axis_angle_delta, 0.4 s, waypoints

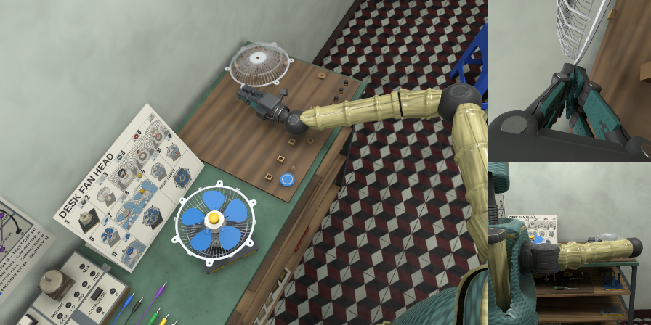R 1012 -338 77, 100 7 -1, -1 0 -100, 3. Base. Camera 246 274 1201, 43 -30 -85, -71 -70 -11

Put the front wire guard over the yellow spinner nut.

position: -11.1 9.5 3.9; rotation: 0.00 -0.05 1.00 22.8; gripper: 0.0
